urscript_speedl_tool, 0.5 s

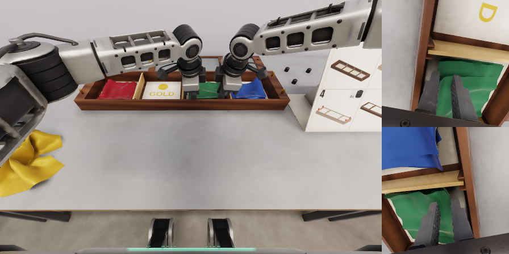R 109 359 435, -11 96 26, 0 26 -96, 17. L 11 361 435, 10 96 26, 0 -26 97, 17. Base. Head 0 52. Camera 408, 0 79 61, 100 0 0

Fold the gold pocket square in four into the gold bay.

speedl(in_tool([-0.013, -0.005, -0.117, -0.11, 0.00, 0.01]), a=5) # right
rq_move(216) # right
speedl(in_tool([-0.011, 0.006, -0.118, 0.11, 0.00, -0.02]), a=5) # left
rq_move(215) # left
set_base([0.000, 0.000, 0.000])
set_head([0.00, 0.00])
